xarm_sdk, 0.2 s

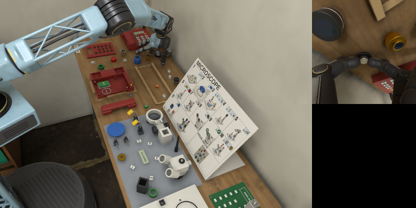R 979 65 12, 19 25 -95, -55 83 10, 14, tips 0 -20 158, 30 125 157, 0 18 160, -30 123 158. Base. Camera 21 -802 933, 51 46 -72, 70 -71 5
arm.set_servo_cartesian([979.2, 64.6, 11.7, 173.8, 17.0, -148.0])
arm.set_gripper_position(81)
arm.move_thumb(0.0, -20.0, 157.8)
arm.move_index(30.3, 124.9, 156.7)
arm.move_middle(0.0, 17.7, 160.1)
arm.move_ring(-30.3, 123.1, 158.5)
base.move(0.0, 0.0, 0.0)

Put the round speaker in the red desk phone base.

arm.set_servo_cartesian([977.7, 64.9, 18.9, 173.8, 17.0, -147.7])
arm.set_gripper_position(71)
arm.move_thumb(0.0, -20.5, 156.8)
arm.move_index(30.3, 121.4, 159.7)
arm.move_middle(0.0, 15.3, 158.6)
arm.move_ring(-30.3, 122.6, 158.5)
